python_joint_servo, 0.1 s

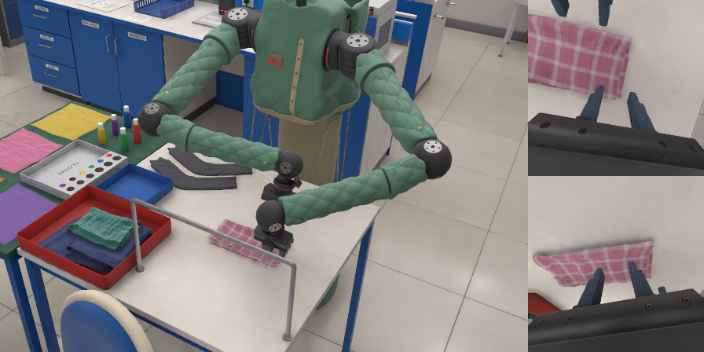R joints 72 7 -94 104 53 -94 94, 623 218 74, 31 -7 -95, -6 99 -9, 40. L joints 74 50 -92 96 95 -88 46, 725 283 55, -34 -7 -94, -1 100 -7, 40. Torso joints 730. Base. Camera 1940 863 1242, -74 -38 -56, -48 87 4
right.servo_j([1.250, 0.119, -1.647, 1.811, 0.922, -1.647, 1.634])
right.gripper.move(0.040)
left.servo_j([1.292, 0.866, -1.598, 1.680, 1.653, -1.538, 0.803])
left.gripper.move(0.040)
torso.move(0.730)
base.move(0.000, 0.000, 0.000)

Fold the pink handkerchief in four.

right.servo_j([1.245, 0.082, -1.657, 1.771, 0.902, -1.641, 1.656])
left.servo_j([1.286, 0.860, -1.601, 1.672, 1.654, -1.540, 0.794])
torso.move(0.731)
